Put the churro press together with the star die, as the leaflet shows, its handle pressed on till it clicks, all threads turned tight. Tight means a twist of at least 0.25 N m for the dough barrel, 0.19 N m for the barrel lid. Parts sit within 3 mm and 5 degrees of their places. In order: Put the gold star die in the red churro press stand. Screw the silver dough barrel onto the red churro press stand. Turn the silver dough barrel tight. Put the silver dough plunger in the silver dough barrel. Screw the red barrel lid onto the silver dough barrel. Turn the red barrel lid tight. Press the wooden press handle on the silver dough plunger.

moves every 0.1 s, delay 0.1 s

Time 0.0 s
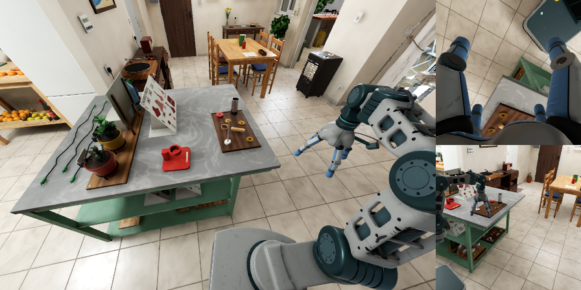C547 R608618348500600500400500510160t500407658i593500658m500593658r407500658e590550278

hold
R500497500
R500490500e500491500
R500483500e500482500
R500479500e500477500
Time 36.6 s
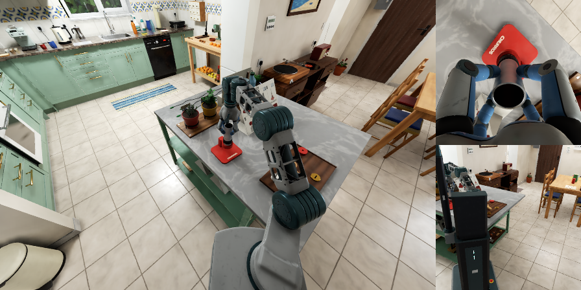C547 R516638409500600500454500589044t500468657i532500657m500532657r469500657e544573342

R500500499500554500500i486502495m501487495r517502493
R499500499500554500500i486502495m501487495r517502493
R499499499500554500500i486502495m501487495r517502493
R500499500500555500500i486502495m501487495r517502493
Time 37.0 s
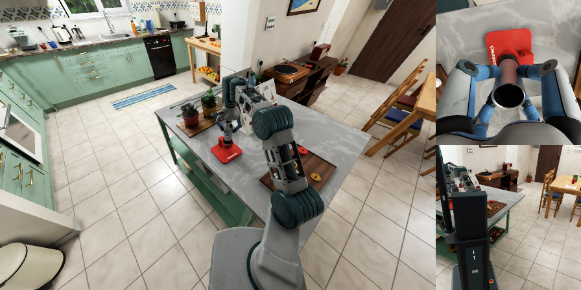C547 R516638409500600500532500595044t500468657i532500657m500532657r469500657e543571342

R500499500500555501500i486502495m501487495r517502493
R500499500500555501500i486502495m502487495r517502493
R500499500500554500500i486502495m502487495r517502493e500499500
R500499500500555500500i485502495m502487495r517502493
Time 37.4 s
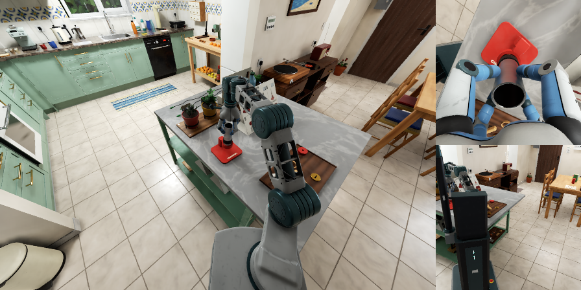C547 R516638409500600500590500543044t500468657i532500657m500532657r469500657e542570342

R500499500500555500500i486502495m502487495r517502493
R500499500500555500500i485503495m502487495r517502493
R500499500500555500500i485503494m502487495r517503493
R500499500501551500500i485503494m502487495r517503493
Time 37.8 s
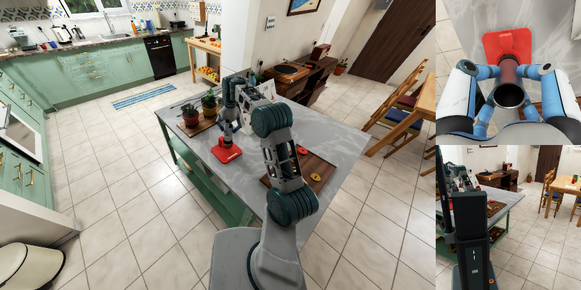C547 R516638409500600500590500456044t500468657i532500657m500532657r469500657e541569342

R500499500500532500500i485503494m502487495r517503493
R500499500500512500500i485503495m502487495r517503493
Ri485503495m502487495r517503493
Ri485503495m502487495r517503493
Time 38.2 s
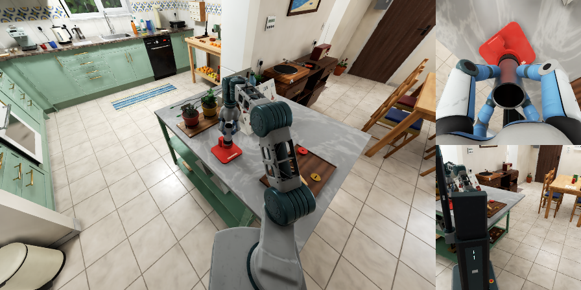C547 R516638409500600500573500432044t500468657i532500657m500532657r469500657e541568342

Ri485503494m502487495r517503493
R501500500t500504499i492501498m501493498r509501497
R501500500500499500500t500499500i501500500m500499500r501500500
R500500500500492500500t500498500i502500500m500502500r498500500
R500501500500482500500t500496500i504500500m500504500r496500500
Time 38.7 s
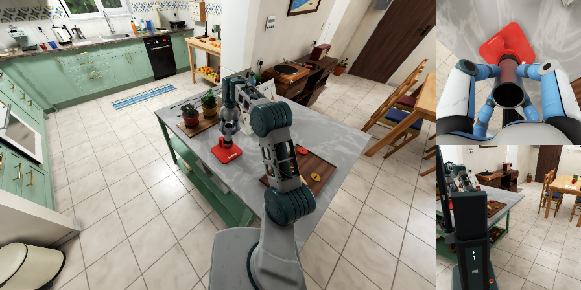C547 R516638409500600500575500433047t500467657i534500657m500533657r468500658e541568342

R500501500500469500500t500494500i506500500m500506500r493500500e503504500
R500500500500456500500m500506500r493500500
R501500499500448500500i503500500m500504500r496500500
R500500500500446500500
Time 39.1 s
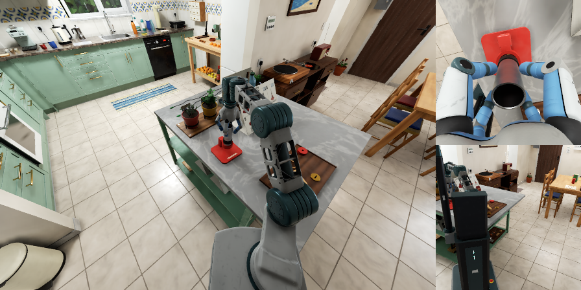C547 R516638409500600500598500479059t500461657i539500658m500539657r461500658e541569342

R500500500500446500500
R500500500500446500500e504506501
R500500500500445500500
R500500500500445500500
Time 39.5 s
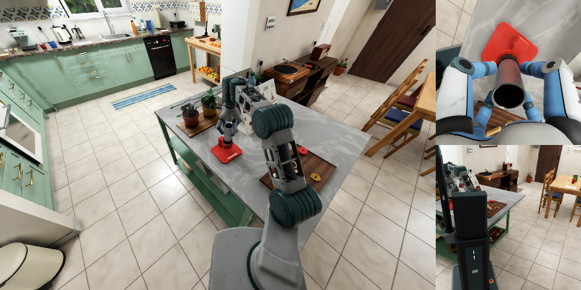C547 R516638409500600500584500555060t500460657i540500658m500540657r461500658e542570342

R500500500499446500500
R500500500499446500500
R501500500500446500500
R500500500500445500500e502506500
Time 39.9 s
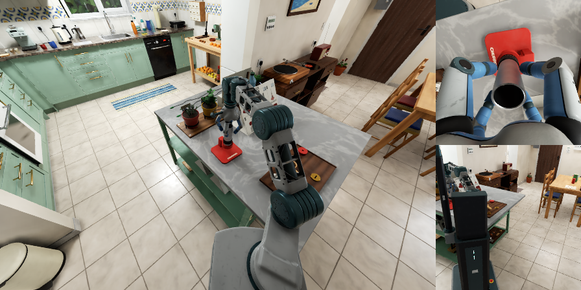C547 R516638409500600500519500598060t500460657i540500658m500540657r461500658e543572342

R499500500500445500500
R500500500500446500500
R500500500500446500500
R500500499500446500500
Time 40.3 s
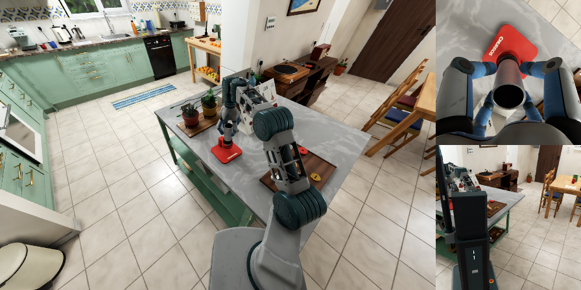C547 R516638409500600500443500582060t500460657i540500658m500540657r461500658e544573342

R500500500500446500500
R500499500500445500500
R500500500500445500500
R500500500500446500500
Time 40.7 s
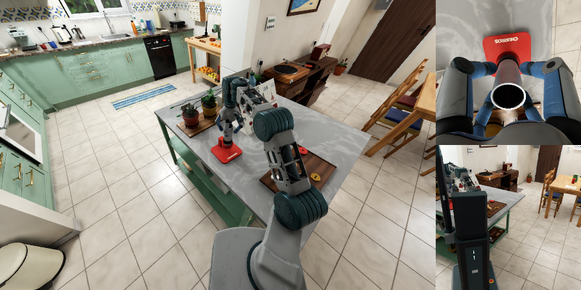C547 R516638409500600500401500516060t500460657i540500658m500540657r461500658e544574343

R500500500500446500500
R500500500500446500500
R500500499500446500500
R500500500501446500500
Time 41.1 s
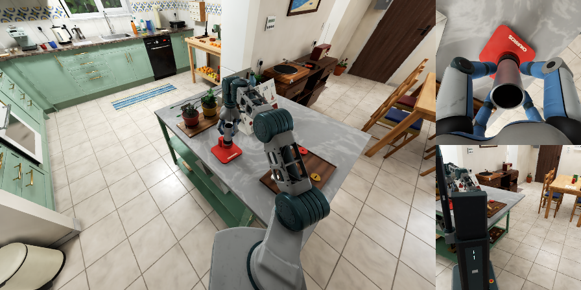C547 R516638409500600499426500433060t500460657i540500658m500540657r461500658e545576343

R500500500501457500500
R500500500500478500500
R500500500
hold
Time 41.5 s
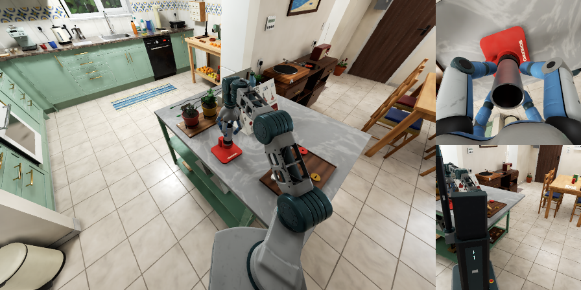C547 R516638409500600500457500409060t500460657i540500658m500540657r461500658e545577343

hold
R500500500500501500500t500504500i495500500m500495500r506500500
R500500500500502500500
R500500500500502500500t500504500i495500500m500495500r506500499
R500500500500504500500t500504500i495500500m500495500r506500499
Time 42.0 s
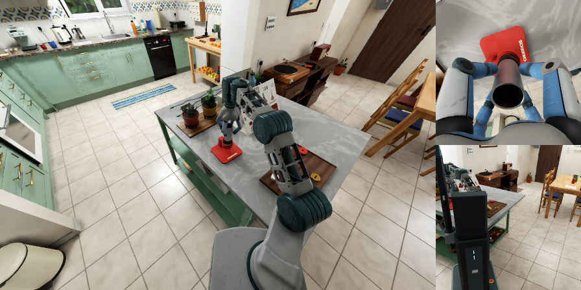C547 R516638409500600500456500410054t500463657i536500658m500537657r464500658e545577343

R500500500500513500500t500504500i495500500m500495500r505500500
R500500500500524500500t500504500i495500500m500495500r499500500
R501500499500537500500t500500501i498500500m500499500r501500500
R500500500500547500500t500504498i493500497m500494497r508500497
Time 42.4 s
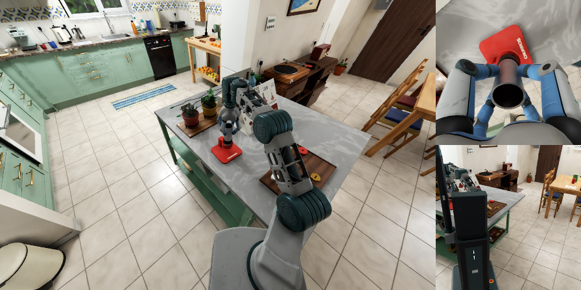C547 R516638409500600500440500420046t500467657i533500658m500532658r467500658e545576343

R500500500500551500500t500508497i488500495m500488495r515500495
R500500500500552500500t500510496i485500494m500484494r518500493e500500500
R500499500500553500500
R501499500500553500500
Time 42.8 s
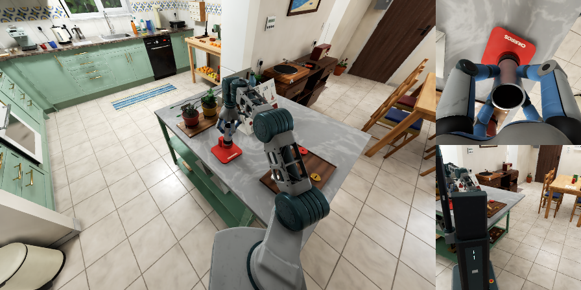C547 R516638409500600500401500489044t500468657i531500657m500531657r468500657e544575343

R501499500500552500500
R501499499500552500500
R501499499500553500500
R501499499500553500500e500500500
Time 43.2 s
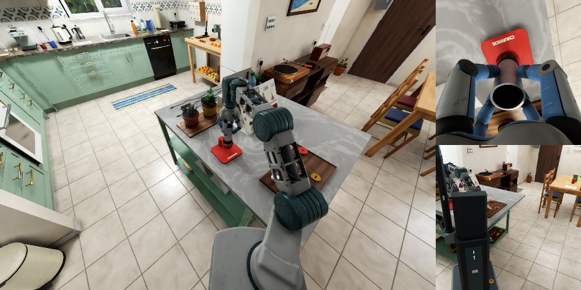C547 R516638409500600500415500553044t500468657i531500657m500531657r468500657e544573342

R500499499500553500500
R501499499500552500500
R501499499499552500500
R501499499499553500500
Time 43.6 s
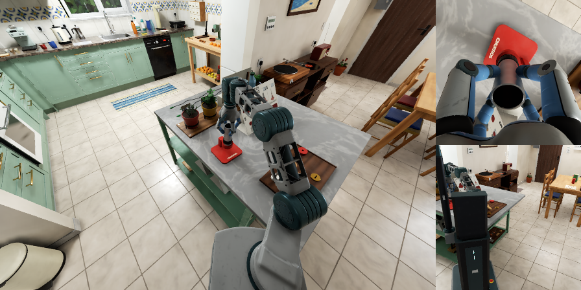C547 R516638409500600500485500599044t500468657i531500657m500531657r468500657e544573342

R500499499500553500500
R500499499500552500500
R500499499500552500500
R500499499500553500500m499485494
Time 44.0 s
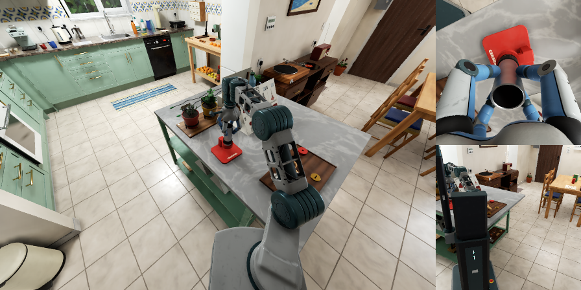C547 R516639409500600500551500586044t500468657i531500657m500531657r468500657e543572342

R500499499500553500500m499486494
R500499499500552500500m499486494
R500499499500552500500m499486494e501499499
R500499499500552500500m499486495
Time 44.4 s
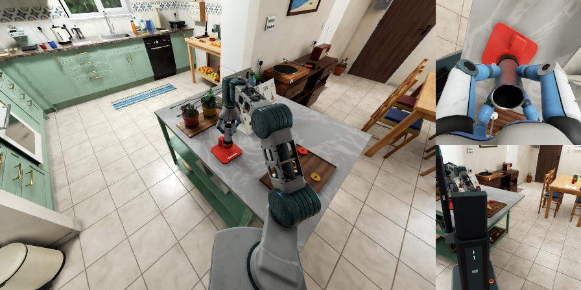C547 R516639409500600500599500517044t500468657i531500657m500531657r468500657e542570342

R500499499500552500500m498486495
R500499499500553500500m498486495
R500499499501553500500m498486495
R500499499501549500500m498486495
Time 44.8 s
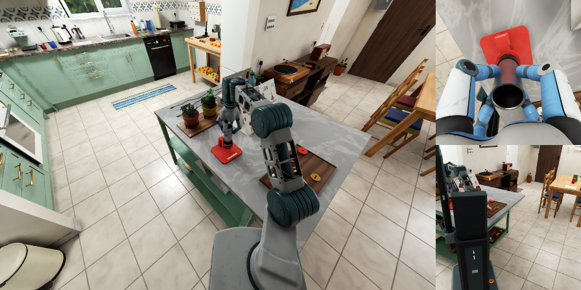C547 R516639409500600500588500452044t500468657i531500657m500531657r468500657e542569342

R500499499500531500500m498486495
Rm498486495
R500499499500502500500m498486495
Rm498486495
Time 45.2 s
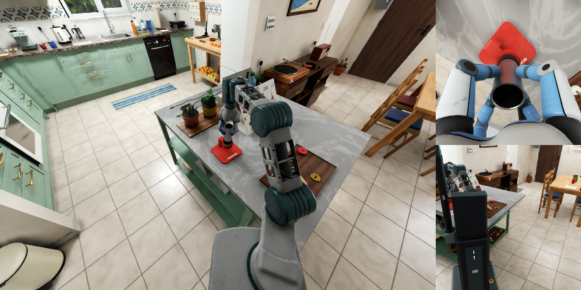C547 R516639409500600500557500417044t500468657i531500657m500531657r468500657e541568341

Rm498486495
R499499500500499500500t500504498i492500497m499493497r509500497
R499499500500498500500t500501500i501500500m500501500r501500500
R500499499500492500500t500498500i502500500m500502500r498500500
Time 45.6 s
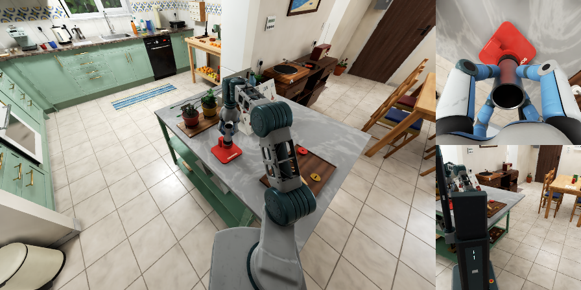C547 R516639409500600500557500418045t500467657i532500657m500532657r468500657e541568341

R500499499500482500500t500496500i504500500m500504500r496500500e503504500
R500500500500469500500t500494500i506500500m500506500r493500500
R500500500500457500500i506500500
R500500500500450500500i504500500
